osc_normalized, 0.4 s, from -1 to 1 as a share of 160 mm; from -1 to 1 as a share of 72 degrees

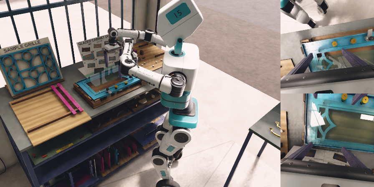R 552 -272 118, -3 2 -100, 65 76 0, 127. L 410 -149 114, 2 -2 -100, 65 76 -1, 127. Base. Camera 86 1348 1123, 12 -78 -61, -98 -18 4

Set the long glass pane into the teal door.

[0.009, 0.015, -0.018, 0.005, 0.006, 0.005, -0.99, 0.001, 0.007, -0.007, 0.007, 0.004, 0.006, -0.98, 0.000, 0.000, 0.000]
